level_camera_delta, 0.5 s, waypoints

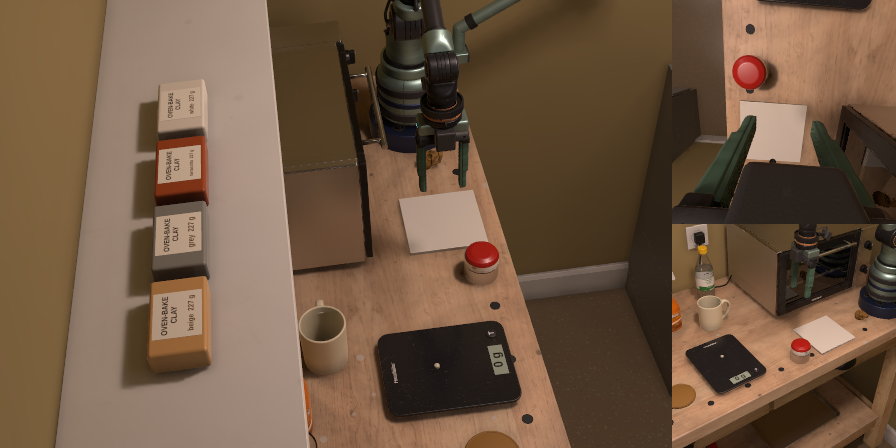R 96 1148 1227, 0 100 -4, -100 0 -9, 56. Camera 1358, -5 71 70, 100 8 0

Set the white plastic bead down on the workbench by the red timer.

R485550389491503500485
